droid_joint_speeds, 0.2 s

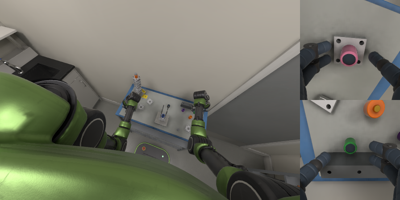R joints -4 18 76 -40 -92 -93, 580 -254 75, 0 0 -100, -9 100 0, 58, tips 0 -39 145, 12 37 146, -12 36 146. L joints 8 -7 99 -40 -95 -88, 399 335 40, 0 0 -100, -22 98 1, 57, tips 0 38 146, 12 -36 147, -12 -36 147. Torso joints 772. Base. Camera 96 23 910, 46 17 -87, 34 -94 0

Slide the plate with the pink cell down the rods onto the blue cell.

[0.00, 0.00, 0.00, 0.00, 0.00, 0.00, 0.54, 0.000, 0.000, 0.000, 0.000, 0.000, 0.000, 0.000, 0.000, 0.000, 0.00, 0.00, 0.00, 0.00, 0.00, 0.00, 0.51, 0.000, 0.000, 0.000, 0.000, 0.000, 0.000, 0.000, 0.000, 0.000, 0.000, 0.000, 0.000, 0.00]
